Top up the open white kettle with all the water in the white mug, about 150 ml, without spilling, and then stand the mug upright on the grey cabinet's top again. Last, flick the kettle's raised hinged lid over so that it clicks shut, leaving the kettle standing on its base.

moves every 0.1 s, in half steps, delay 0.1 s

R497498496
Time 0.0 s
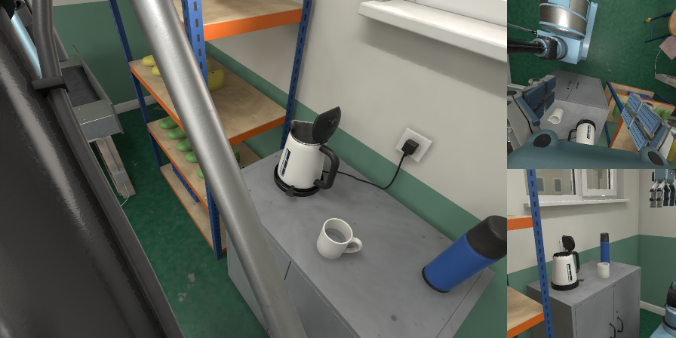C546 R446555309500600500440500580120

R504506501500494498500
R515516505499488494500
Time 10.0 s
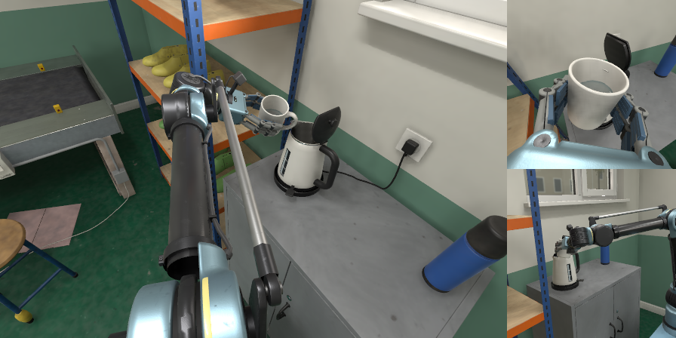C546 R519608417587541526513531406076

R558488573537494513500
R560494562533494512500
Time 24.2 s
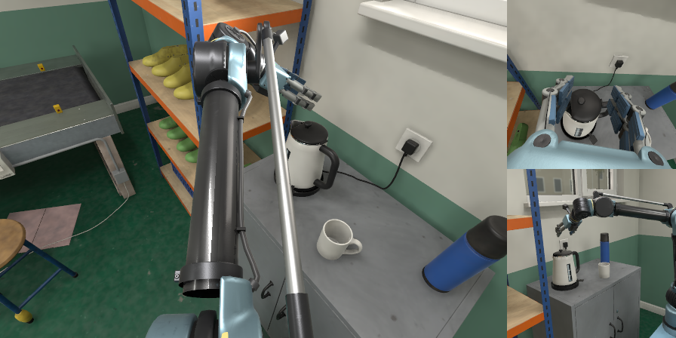C546 R533585408579552532537500407080

R458474483
R478486490
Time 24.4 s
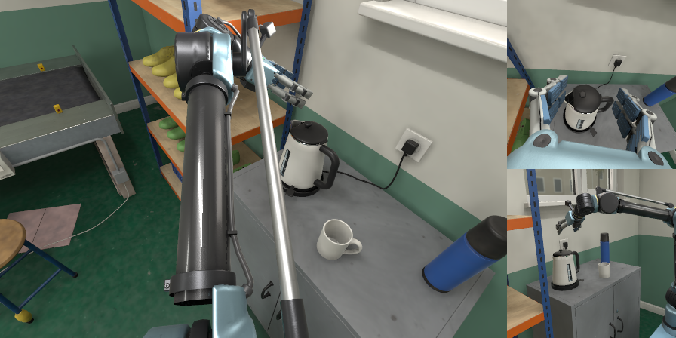C546 R527581406579552532537500407090

hold
hold
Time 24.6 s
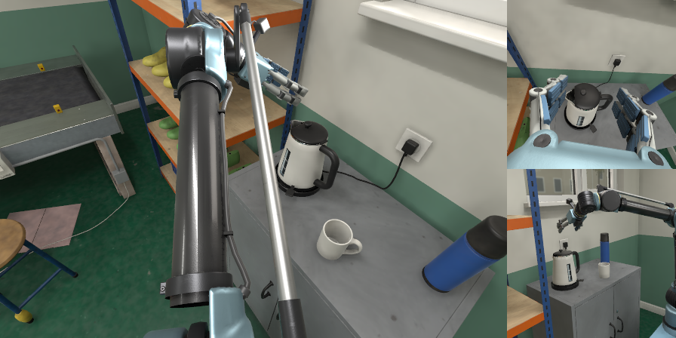C546 R526580406579552532537500407090

R498498498
hold
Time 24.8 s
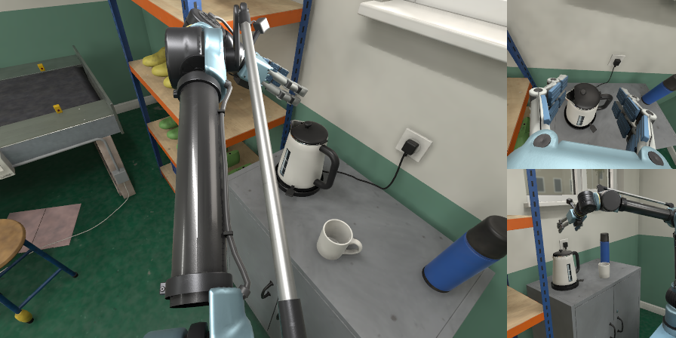C546 R526580406579552532537500407090

hold
hold
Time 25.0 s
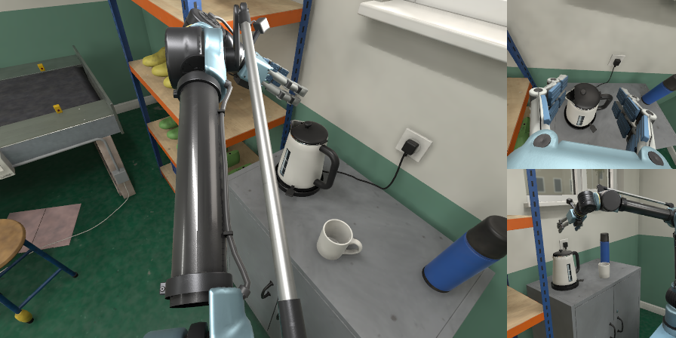C546 R526580406579552532537500407090

hold
hold
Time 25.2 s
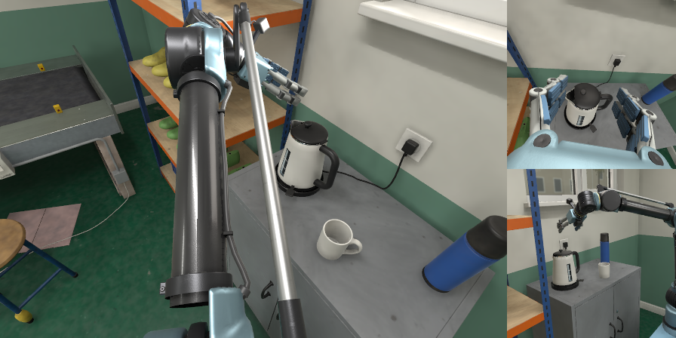C546 R526580406579552532537500407090

hold
hold
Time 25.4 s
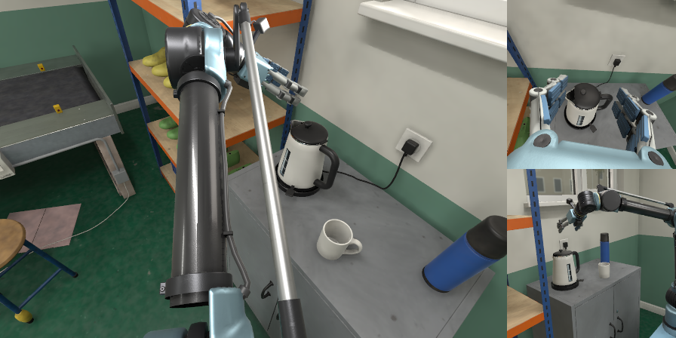C546 R526580406579552532537500407090

hold
hold
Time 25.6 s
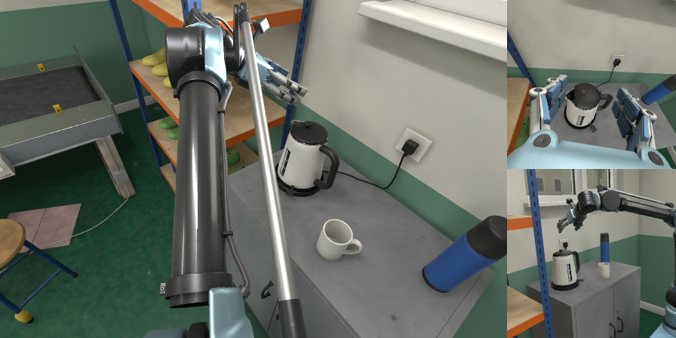C546 R526580406579552532537500407090

hold
hold
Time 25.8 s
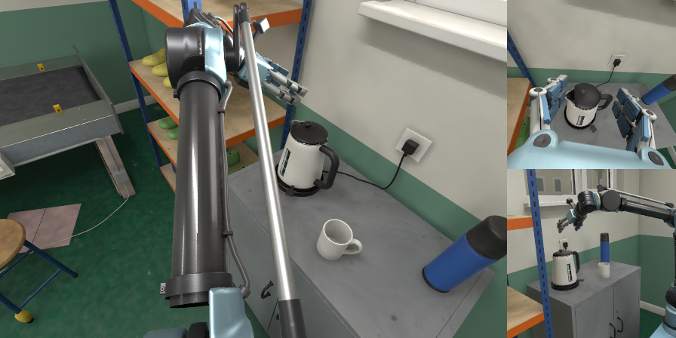C546 R526580406579552532537500407090

hold
hold
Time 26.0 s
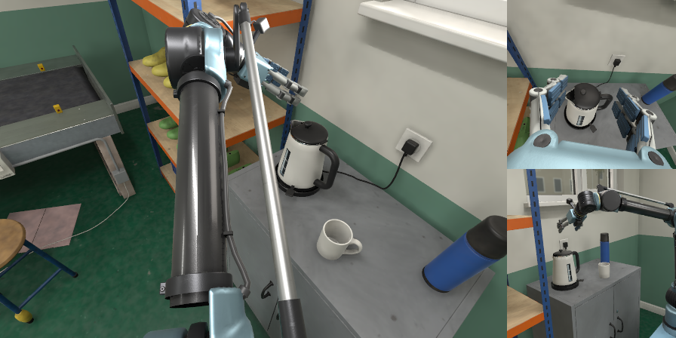C546 R526580406579552532537500407090

done
